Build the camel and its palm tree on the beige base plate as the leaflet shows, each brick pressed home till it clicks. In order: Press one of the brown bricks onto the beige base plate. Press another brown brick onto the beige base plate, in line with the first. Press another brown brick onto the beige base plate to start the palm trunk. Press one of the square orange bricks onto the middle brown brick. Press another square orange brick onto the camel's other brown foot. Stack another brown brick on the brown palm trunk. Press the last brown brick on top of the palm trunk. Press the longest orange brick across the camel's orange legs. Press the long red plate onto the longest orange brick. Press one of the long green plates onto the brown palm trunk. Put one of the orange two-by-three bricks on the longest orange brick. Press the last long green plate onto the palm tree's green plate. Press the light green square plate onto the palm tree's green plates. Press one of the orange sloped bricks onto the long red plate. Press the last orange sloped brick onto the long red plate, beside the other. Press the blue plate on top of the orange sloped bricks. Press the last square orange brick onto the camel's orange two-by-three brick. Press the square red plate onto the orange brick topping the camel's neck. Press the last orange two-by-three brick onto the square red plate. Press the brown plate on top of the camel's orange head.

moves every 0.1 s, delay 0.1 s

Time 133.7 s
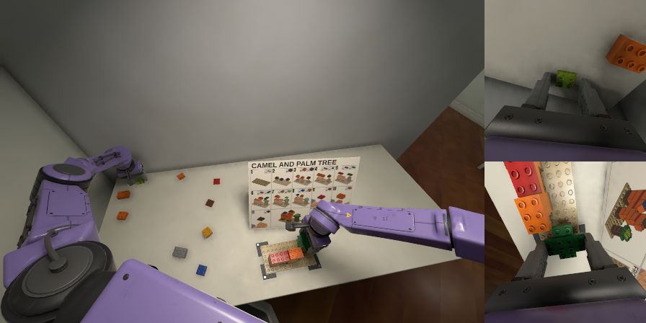C550 R562678305500600500482500598063e614571266 L375695384495598516406500466048e400594310

R500501500 L500501501
R500500500
hold
hold
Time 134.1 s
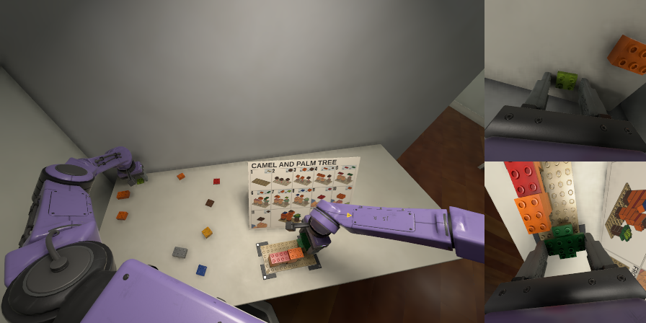C550 R562678304500600500482500598063e614570265 L374695384494598516406500466048e400594309

R500500499
hold
R500500499500500500517 L500500500500500500460
L500500500500500500460
L500500500500500500460
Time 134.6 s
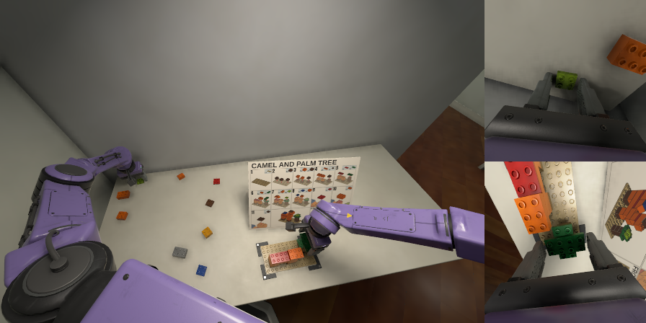C550 R562678304500600500482500598080e614570265 L374695383494598516406500466031e400593309

R500500500 L500500500500500500490
R502495501500501500500 L503496498500500500490
R505486502500503500500 L509489494500500500490
R512479505500507500500 L520483487
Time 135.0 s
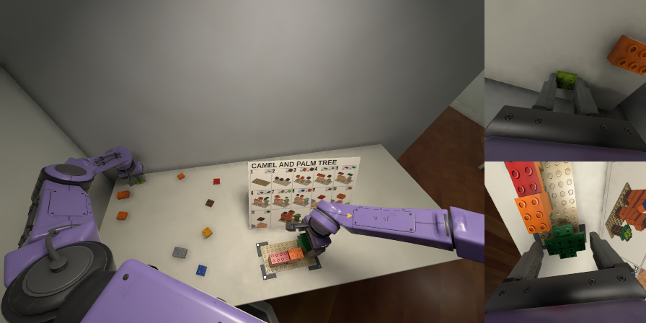C550 R562677304500600500483500599080e614569264 L375694383494598516406500466031e398592308

R523477509500512500500 L534482478500501500500
R533479514500517500500 L546483469
R541482517500520500500 L556485464500502500500
R544485518499522500500 L561487462
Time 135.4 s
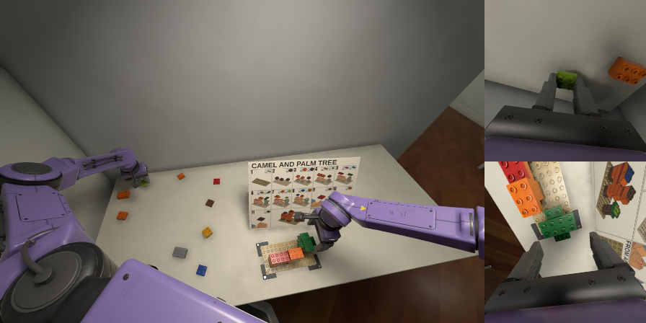C550 R571670308500600500500500600080e618566259 L388688375494598517406500467031e389582300

R545488519500523500500 L564488462499502499500
R545490519500524500500 L564489463499502499500
R545492519500524500500 L564489463
R545494519500523500500 L564489464500502500500
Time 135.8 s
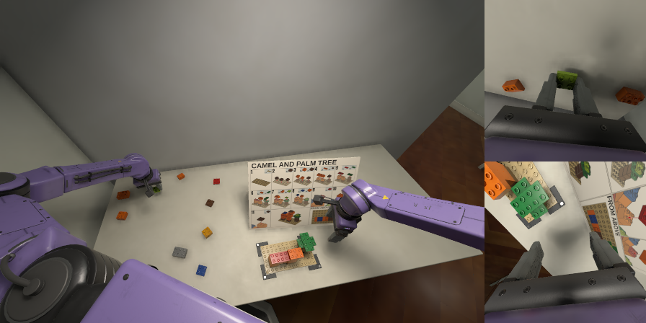C550 R586666315500600500526500597080e622565254 L409685363495598517405500469031e384580292

R545496519500523500500 L565490464500502500500
R542499518500522500500 L565490465
R538502516500519499500 L566491466499502500500
R529506512500515500500 L566491467499502500500e510502516
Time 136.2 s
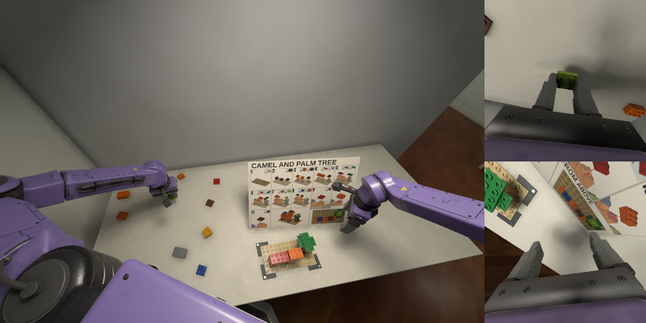C550 R600665321500600499550501587080e623567253 L430681351495598517404500471031e384580292

R519511508500510499500 L566491468e514503521
R510512505 L566491468499502500500
L567491469
L568492470500502499500
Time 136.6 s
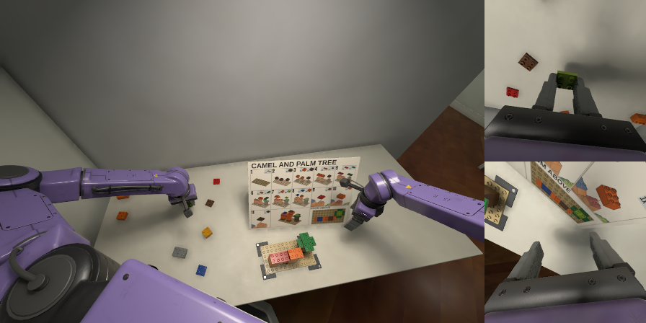C550 R605669323500600499557500582080e623570254 L452678341495598517404499473031e390581301

L568492471500502499500
L568492471e543505540
L569492472500502500500e550505541
L569492472500502500500e557506539
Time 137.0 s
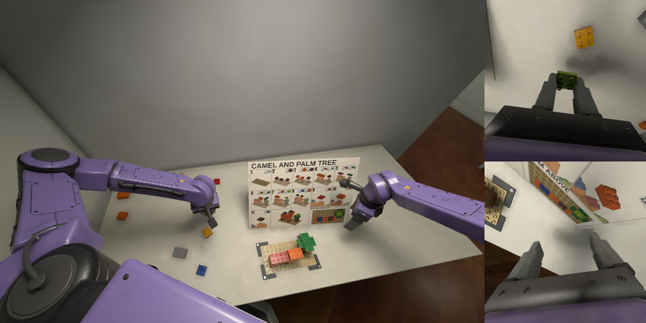C550 R605669323500600499557500582080e623570254 L471676332495598517403500475031e399582311

L569492474e563505536
L570492474500502499500e565504531
L570493475e568506525
L570493476500502499500e569503520
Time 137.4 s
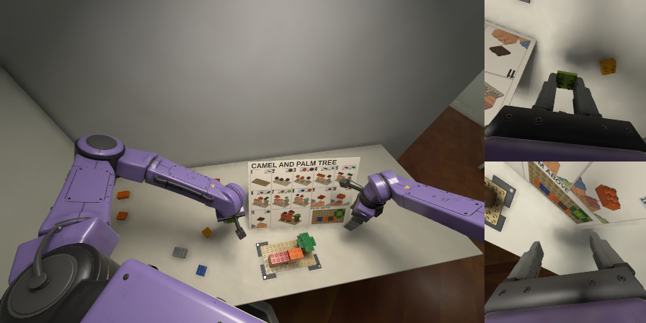C550 R605669323501600499557500582080e623570254 L497673323496598517403500477031e424584325

L570493477e573505513
L570494478500502500500e573505507
L571494478499502500500e571506501
L571494479500502499500e570506495
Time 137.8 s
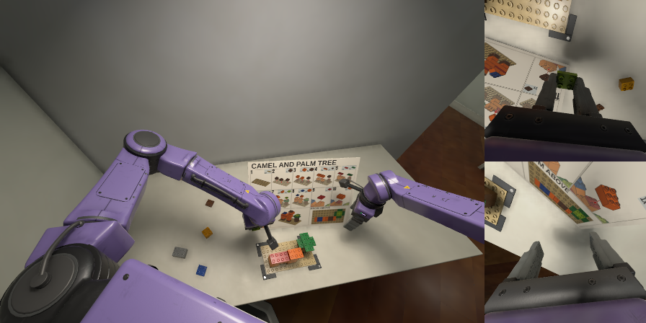C550 R605669323501600499557500582080e623570254 L520672316495598517402499479031e449586329

L572494480500502499500e567506490
L572495481500502499500e567506484
L572497482500502499500e564508479
L567499484500502499500e559510475
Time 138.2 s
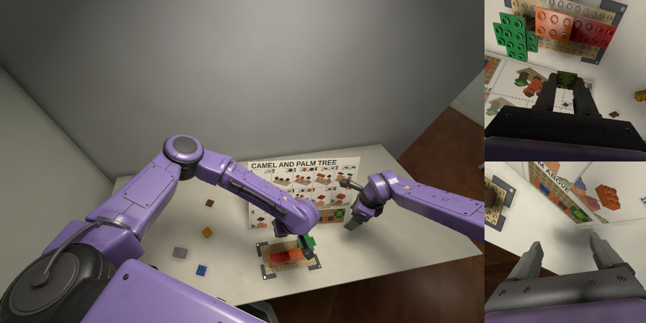C550 R605669323501600499557500582080e623570254 L541670310496598517402499480031e466587326

L560501487500502499500e550510474
L544506491e536511478
L525513495
L510514499
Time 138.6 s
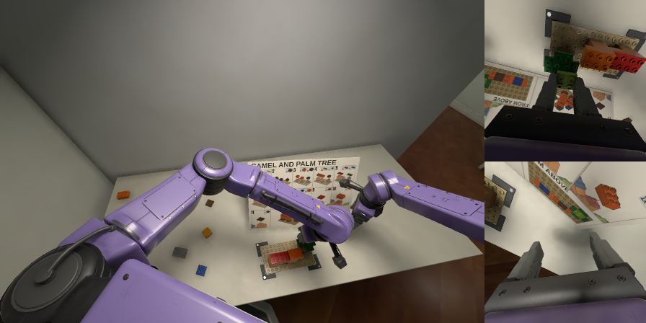C550 R605669323500600500557500582080e622570254 L561671305496599517402499482031e486591317

hold
R499500500 L499505502
hold
hold
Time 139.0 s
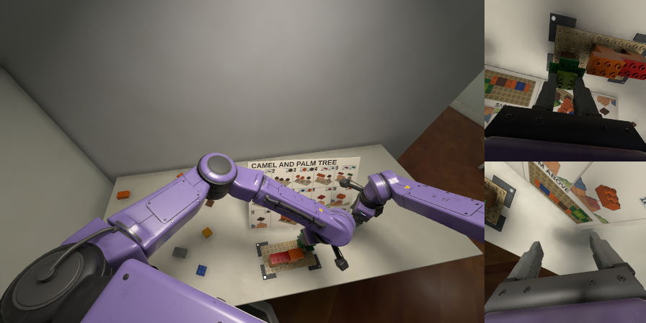C550 R605669323500600499557500582080e623570254 L561674305497599517402500482031e486593316

L500500500
hold
L500501500
L500503500
L500505500
L500506500
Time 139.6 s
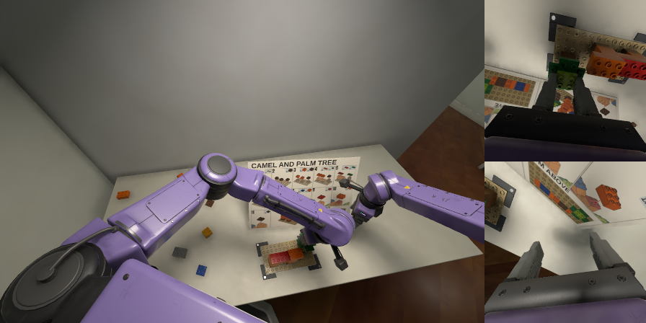C550 R605669323500600499557500582080e623570254 L561674305497598517402500482031e487593316

L500509500
L500512500
L500513500
L500512500
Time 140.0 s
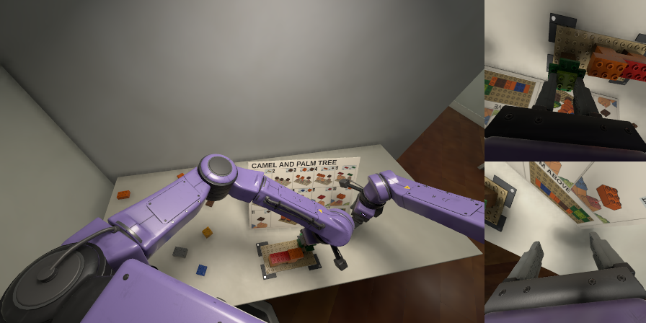C550 R605669323501600500557500582080e623570254 L562675306497599517402500482031e487593316

L500509500
L500506500e498505500
L500505500
hold
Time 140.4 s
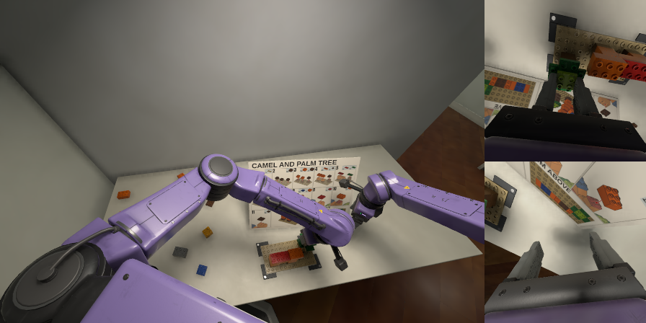C550 R605669323501600500557500582080e623570254 L562675306497598517402500482031e487593316

hold
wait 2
L500501500
L500498500
hold
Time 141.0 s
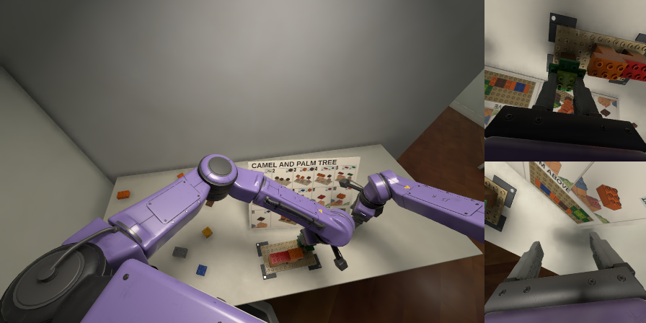C550 R605668323501600500557500582080e623570254 L562675306497598517402500482031e487593316

L499499499
L499502499
L499505499
L500509500
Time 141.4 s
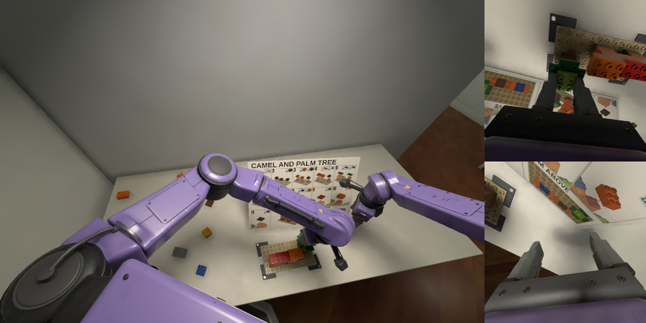C550 R605668323500600500557500582080e623570254 L561675305497598517402500482031e487593316

L500511500
L500511500
hold
L500505500
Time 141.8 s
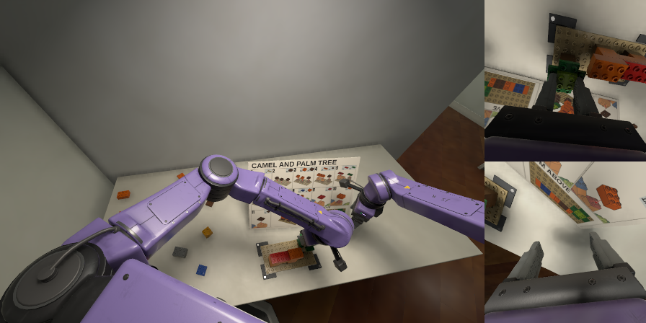C550 R605668323501600500557500582080e623570254 L562676306497598518402500482031e488593316

L500502500
L500501500e496502501
hold
hold
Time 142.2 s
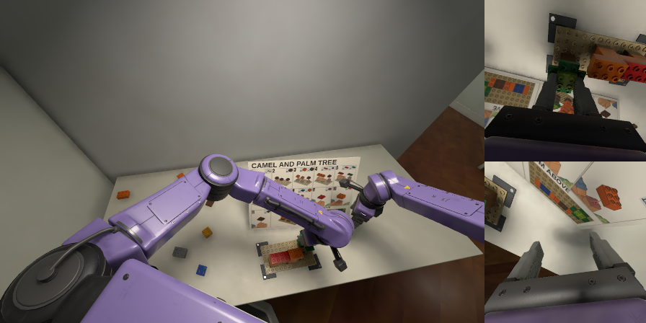C550 R605669323500600499557500582080e623570254 L561676305497598517402500482031e487593315

hold
hold
L500501500500500500518
hold
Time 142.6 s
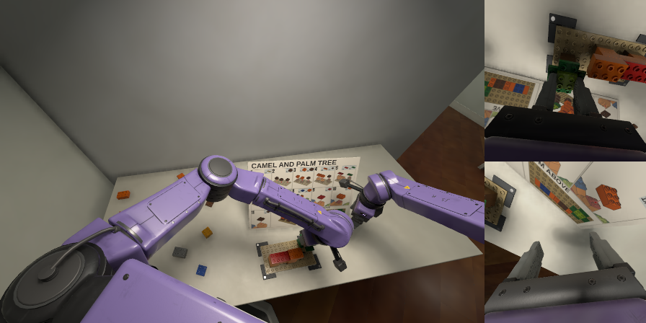C550 R605669323500600500557500582080e623570254 L561676305497598517402500482042e487594315

hold
hold
L499494500
L499483500
L490477501500499500500e488485511
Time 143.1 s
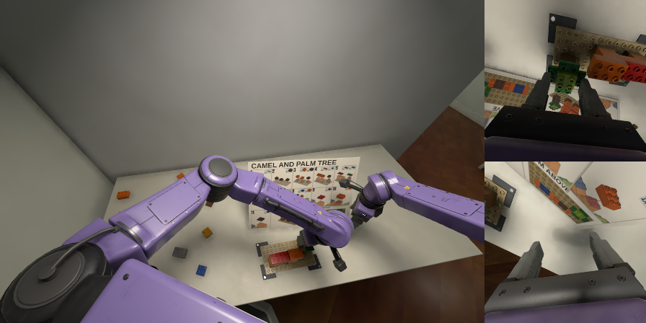C550 R605669323500600499557500582080e623570254 L561676305497598517402500482049e487594315

L473480503500498500500e476485518
L454488506500496500500e461487524
L440495509500495500500e450488526
L433499511499494500500e444489524
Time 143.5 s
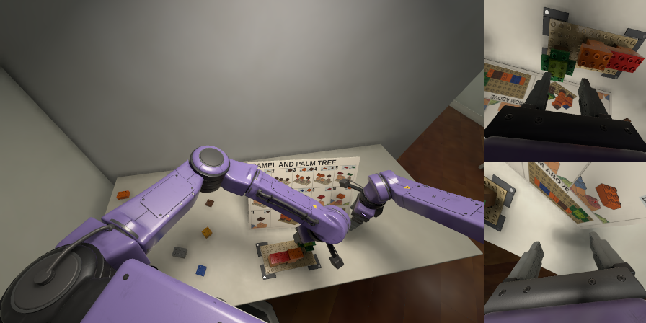C550 R605669323500600500557500582080e622570254 L552669307497598518402501480049e476588323

L430501513499493501500e441490520
L431503514499493501500e438491516
L431504516500493501500e438492511
L432505518500493501500e437495506
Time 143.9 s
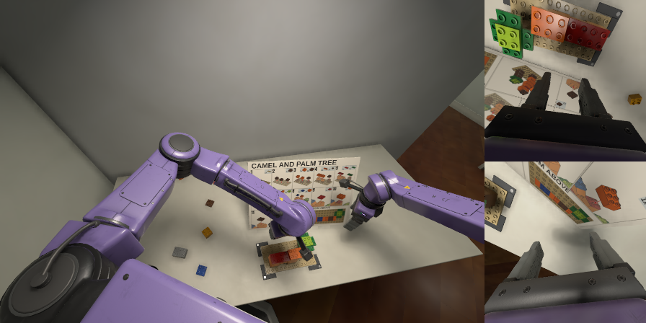C550 R605669323500600499557500582080e623570254 L530670311496599517404501473049e456585328

L432505520500493501500e436495501
L433506523500493501500e433496496
L434506525500493501500e433496491
L435506528500493501500e434495486
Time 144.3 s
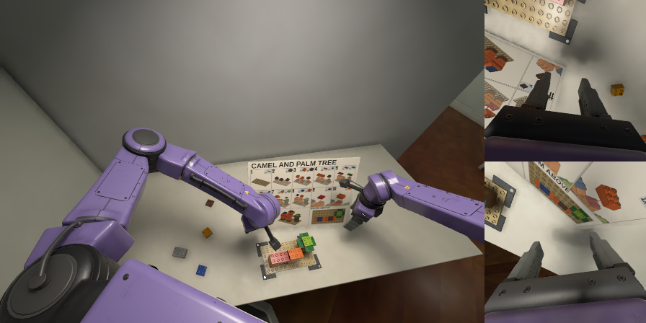C550 R605669323500600499557500582080e623570254 L508671317495599516406501465049e434584328

L436506529500493501500e437496481
L438507532500493501500e440497477
L439508533500493501500
L440508536500493501500
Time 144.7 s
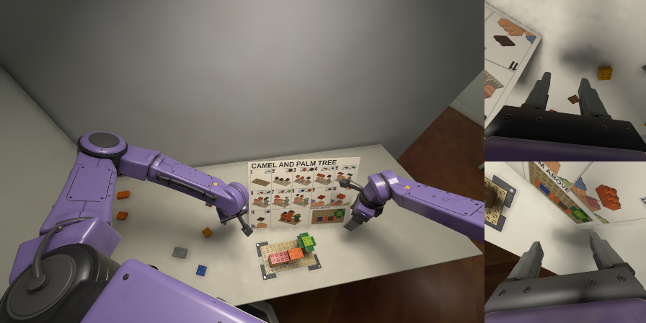C550 R605669323500600499557500582080e623570254 L487673327493599516409500458049e413583321

L441507538500493500500
L443507540500493500500
L445508542500493500500e469501475
L447508544500493501500
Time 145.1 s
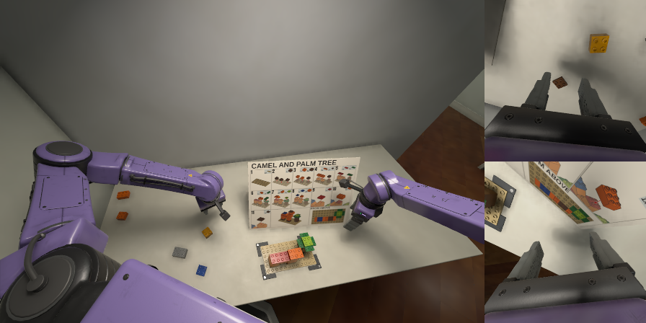C550 R605669323500600499557500582080e623570254 L468676340492599515413500451049e400581312

L448509545500493501500
L449508547501493500500
L451509548501493500500
L453509550501493500500
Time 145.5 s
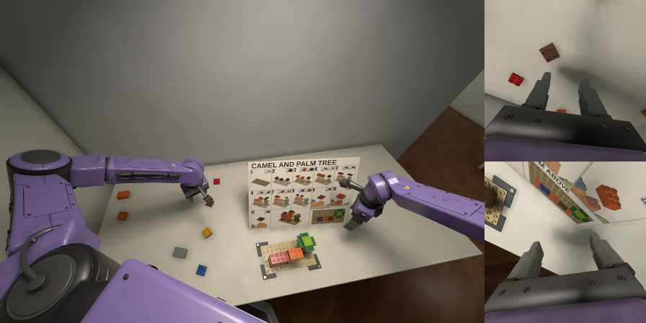C550 R605669323500600500557500582080e623570254 L453678352490599514416500445049e396581308

L455510552500494500500
L456510553500494500500
L458511554501494500500e514508512
L462511551501494500500e518511515
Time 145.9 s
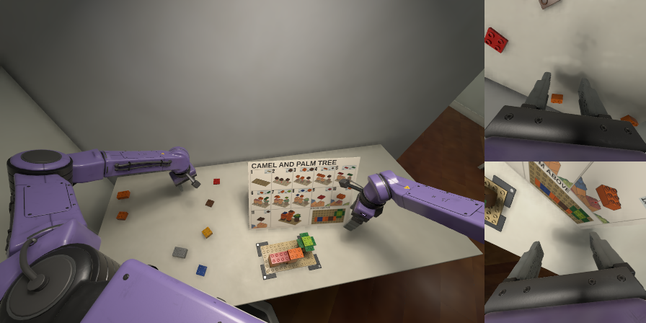C550 R605669323500600500557500582080e623570254 L436682371490599513421500438049e398582310

L468512546501495500500e520514515
L476512536501496500500
L485513523
L493511513
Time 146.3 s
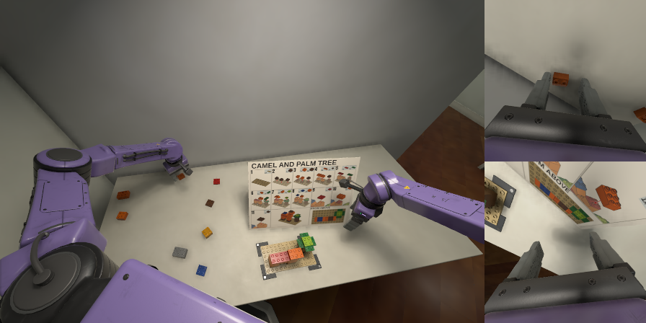C550 R605669323501600500557500582080e623570254 L425686386489599513425500434049e405586315

L497507505
hold
L500501500
hold
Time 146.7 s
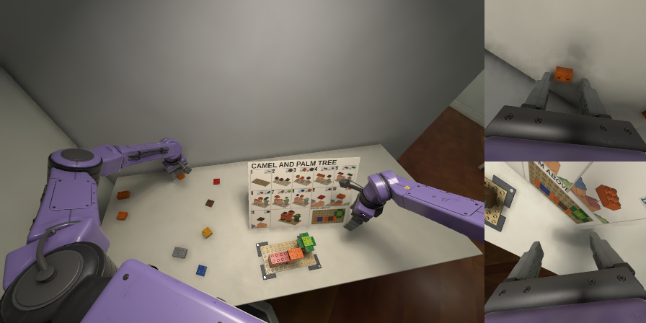C550 R605669323500600500557500582080e623570254 L424689388489599513425500434049e406587316

hold
L500499504
L499500507500501500500
L499505507
L499511504
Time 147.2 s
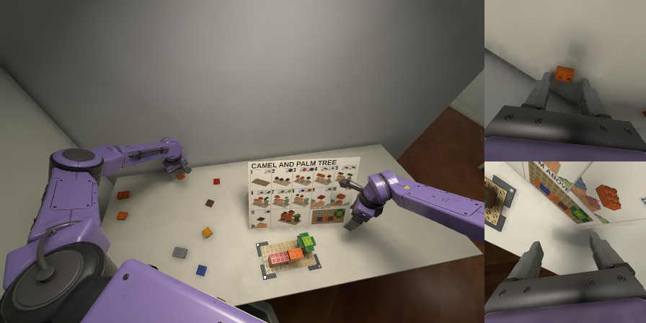C550 R605669323500600499557500582080e623570254 L424689390489598513425500434049e407588317

L500515501
L500514500
L500509500
hold
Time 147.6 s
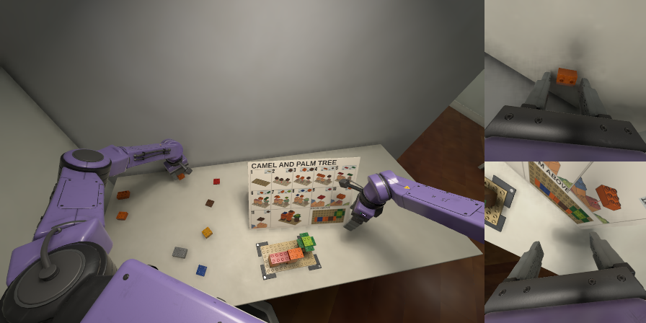C550 R605669323500600499557500582080e623570254 L424693390489598513425500434049e410590317

hold
hold
L500500500500500500460
L500500500500500500460
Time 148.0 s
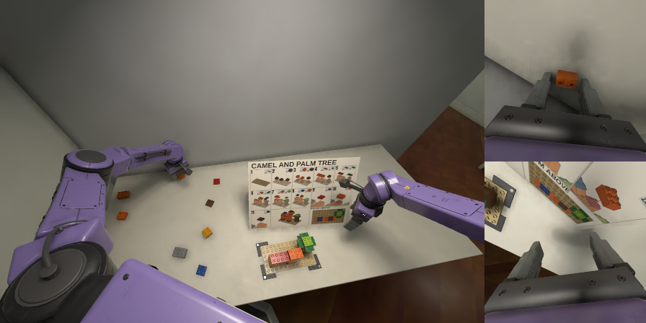C550 R605669323500600499557500582080e623570254 L424694390489598513425500434049e410591318

L500500500500500500469
hold
L501499499
L505493496500502500500
L510486491500506500500
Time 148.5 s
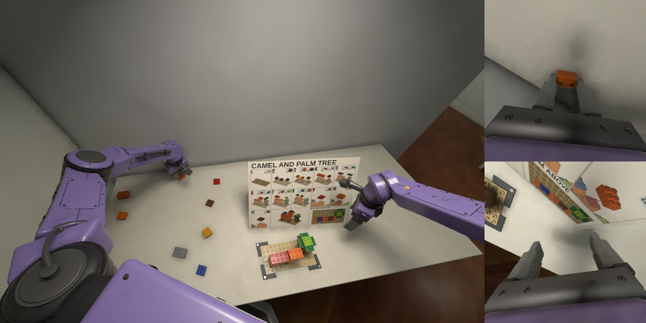C550 R605669323500600499557500582080e623570254 L424694390489598513425500434030e410590317

L521482483500511500500
L530482475500516500500
L539485467499520500500e483489490
L543486463499523500500e483492488
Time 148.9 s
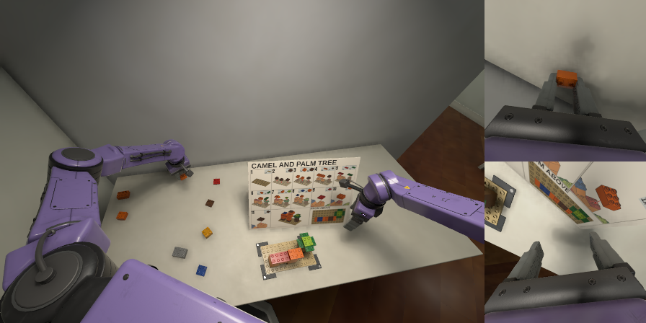C550 R605669323500600499557500582080e623570254 L431688385491598515417501445030e404585315

L546488461499524500500
L546488461500525500500
L547489461500524500500
L547490460500524500500
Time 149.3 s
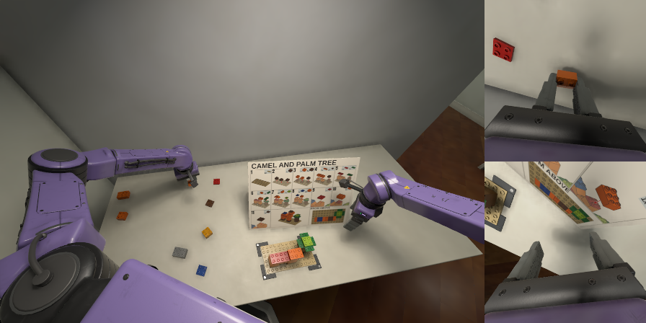C550 R605669323500600499557500582080e623570254 L446684372495598517405500469030e400583312

L547490460499524500500
L547490460499525500500e502499502
L546491460499525500500e505501504
L546491461500525500500e508503506
